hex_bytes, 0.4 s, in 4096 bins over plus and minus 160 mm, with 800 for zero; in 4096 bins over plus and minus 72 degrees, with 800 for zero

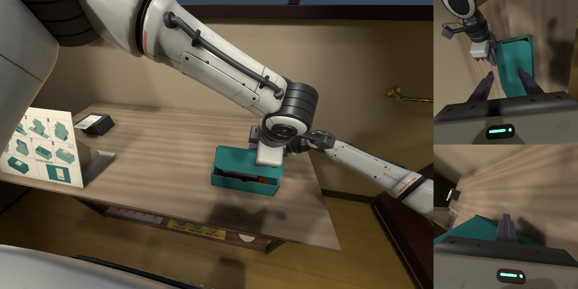R 161 472 457, -63 60 49, 72 69 9, 0. L 135 339 309, 11 87 48, -19 49 -85, 70. Base. Head 12 45. Camera 541, 0 71 71, 100 0 0

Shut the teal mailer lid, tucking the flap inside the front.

7E07F17FB8067F77F7FFE81481A92D8027EF7EA935800800800800800
